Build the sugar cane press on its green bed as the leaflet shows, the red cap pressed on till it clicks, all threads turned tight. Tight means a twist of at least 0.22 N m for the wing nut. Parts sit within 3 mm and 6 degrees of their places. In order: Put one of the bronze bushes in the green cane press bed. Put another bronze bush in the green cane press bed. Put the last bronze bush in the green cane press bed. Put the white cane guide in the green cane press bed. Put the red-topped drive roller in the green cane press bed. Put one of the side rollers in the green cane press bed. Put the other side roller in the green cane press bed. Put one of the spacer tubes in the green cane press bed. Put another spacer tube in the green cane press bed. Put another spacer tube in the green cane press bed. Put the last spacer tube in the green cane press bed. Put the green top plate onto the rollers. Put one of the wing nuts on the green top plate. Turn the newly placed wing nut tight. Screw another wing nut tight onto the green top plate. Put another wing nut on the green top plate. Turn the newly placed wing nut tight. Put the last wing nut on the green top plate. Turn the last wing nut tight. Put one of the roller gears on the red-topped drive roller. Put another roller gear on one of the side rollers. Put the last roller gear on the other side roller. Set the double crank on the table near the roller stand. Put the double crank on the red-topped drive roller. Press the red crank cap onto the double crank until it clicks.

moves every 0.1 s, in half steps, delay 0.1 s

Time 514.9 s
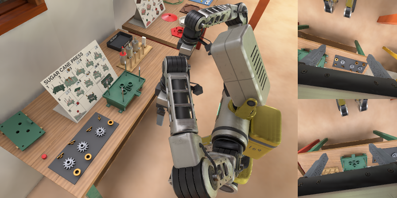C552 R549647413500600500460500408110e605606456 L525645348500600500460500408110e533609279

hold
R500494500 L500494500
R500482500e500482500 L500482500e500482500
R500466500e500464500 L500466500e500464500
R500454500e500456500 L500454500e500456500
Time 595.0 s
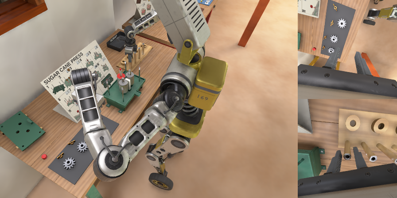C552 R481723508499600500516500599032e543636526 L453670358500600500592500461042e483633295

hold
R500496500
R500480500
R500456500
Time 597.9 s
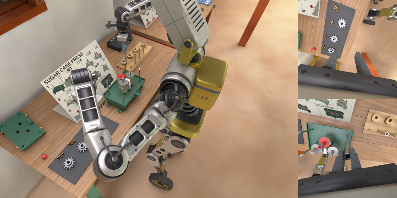C552 R476677473500600500509500600016e533614516 L453670358500600500592500461042e483633295

R500508500
hold
hold
R500518500
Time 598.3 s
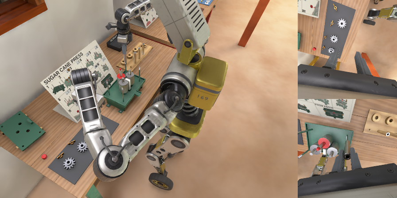C552 R476679473500600500508500600016e533615516 L453670358500600500592500461042e483633295

R500540500
R500560500
R500578500
R501608503e484538503
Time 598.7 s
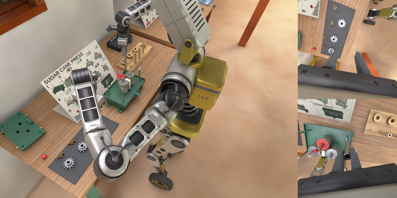C552 R476683473499600500508500600016e532617516 L454670358500600500592500461042e483632295

R501580503
R502560501
R500552500
R499538502
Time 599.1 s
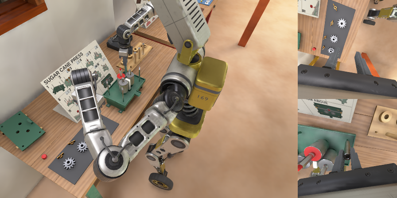C552 R476702473499600500509500600016e529624517 L453670358500600500592500461042e483633295

R502524501500500500514
R501514503
hold
hold
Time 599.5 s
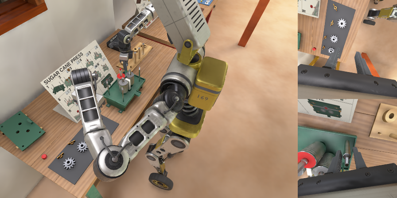C552 R476709473499600500508500600030e527628517 L453670358500600500592500461042e483633295

R501494498
R501480498
R500462500
R498446499
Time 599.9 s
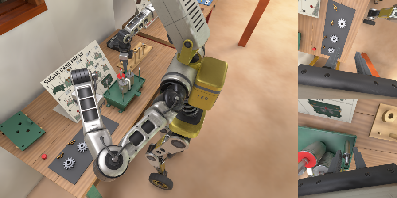C552 R476707473500600500509500600030e528627517 L453670358500600500592500461042e483633295

R501440504500500500503
R506444527500498500500
R514454553500496500500e546482521
R519474576500496500500e556496529
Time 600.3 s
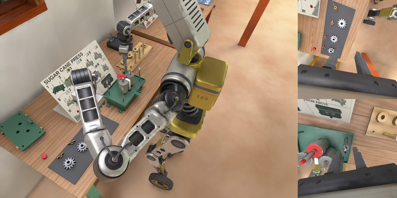C552 R476695475499600500508500600030e532622518 L453671358500600500592500461042e483633295

R522498587501494498500e557510531
R521524589501494498500e552520527
R520540587500494500500
R519548584500494500500
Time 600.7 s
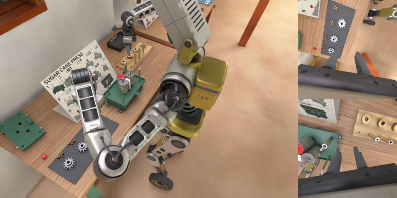C552 R481693493500600500504500600033e545623524 L453671358500600500592500461042e483633295

R520550582
R519550576502496501500
R518544569502494501500
R513540557
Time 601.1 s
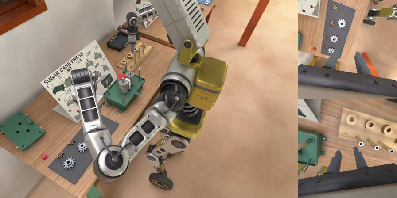C552 R485704511500600500500500600033e553630528 L453670358500600500592500461042e483633295

R510536541500498500500
R505530523
R503522509
R501512503
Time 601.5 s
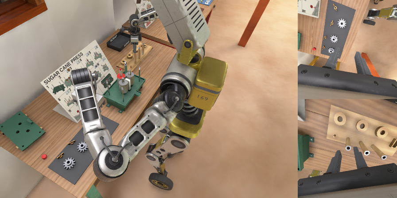C552 R488712521500600500498500600033e556634530 L453670358500600500592500461042e483633295

hold
hold
hold
R498512499e492494498
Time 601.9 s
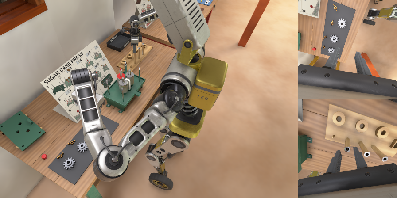C552 R488714521500600500498500600033e556635530 L453670358500600500592500461042e483633295

R497528501e486502498 Le503494499
R499534502501500498500
R502534501
R500528500
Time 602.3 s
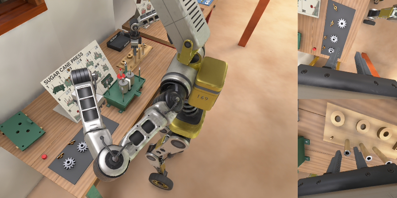C552 R488720521500600500498500600033e554635529 L453670358500600500592500461042e483632295

R498520499
hold
R500502500
R500500500500500500467
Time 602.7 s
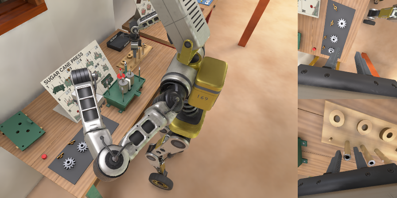C552 R488723521501600500498500600033e552637529 L453670358500600500592500461042e483632295

hold
hold
hold
R500496500
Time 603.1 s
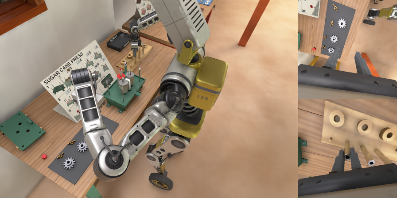C552 R488723521501600500498500600016e552637529 L453670358500600500592500461042e483632295

R500478500
R500456500
R500430500
R499410496
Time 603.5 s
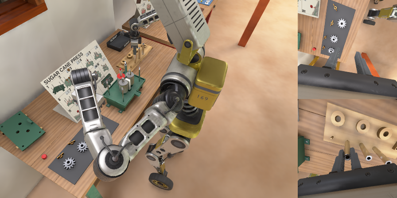C552 R488716521500600500498500600016e554636529 L453670358500600500592500461042e483632295

R492410472
R481418448500498500500e486464491
R474428431e471460486
R472434424
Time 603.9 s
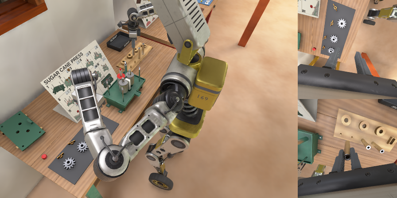C552 R485697513500600500497500600016e555629529 L453670358500600500592500461042e483632295

R473438422
R474438420
R472438419
R472438419500498500500
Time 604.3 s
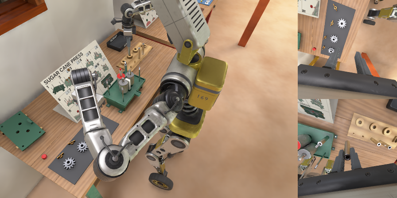C552 R479683496500600500497500600016e546621524 L453670358500600500592500461042e483632295

R470442417e452458461
R469448414
R468456412
R467464407
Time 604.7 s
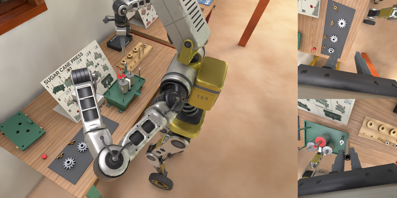C552 R472671477500600501496499600016e535613516 L453670358500600500592500461042e483632295

R468470405498498499500
R466474405
R466490405
R466506403e447494430
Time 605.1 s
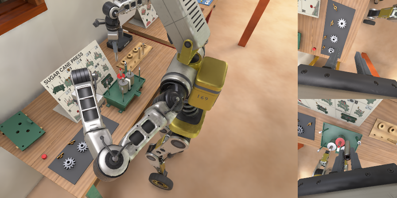C552 R465665456501600500495500600016e522608503 L453670358500600500592500461042e483632295

R468522410499498502500e451500431
R472532419
R476534433
R481530448
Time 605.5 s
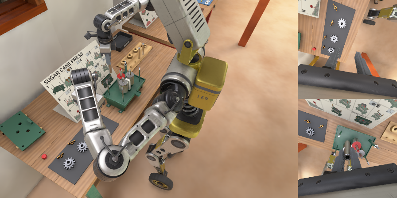C552 R458670437500600500494500600016e511608488 L453670358500600500592500461042e483632295

R489526469
R494520485
R497512495
hold
